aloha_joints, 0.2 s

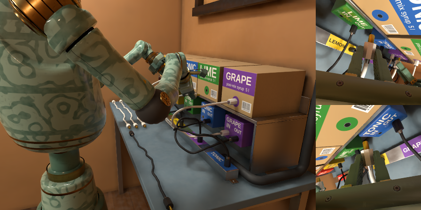R joints 43 3 -54 91 41 -80 105, 528 88 1025, 57 44 -69, -18 -76 -63, 20. L joints 18 27 10 108 88 -105 63, 509 308 1064, 57 -45 -69, 17 -75 63, 20. Torso joints 438. Base. Camera 103 -754 1253, 29 91 -28, 95 -30 -1
[0.323, 0.464, 0.173, 1.885, 1.538, -1.830, 1.104, 0.18, 0.750, 0.053, -0.936, 1.582, 0.723, -1.397, 1.835, 0.18, 0.438, 0.000, 0.000, 0.000]

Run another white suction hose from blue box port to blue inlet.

[0.381, 0.437, 0.165, 1.761, 1.577, -1.795, 0.955, 0.00, 0.761, 0.063, -0.971, 1.417, 0.702, -1.100, 1.631, 0.00, 0.438, 0.000, 0.000, 0.000]
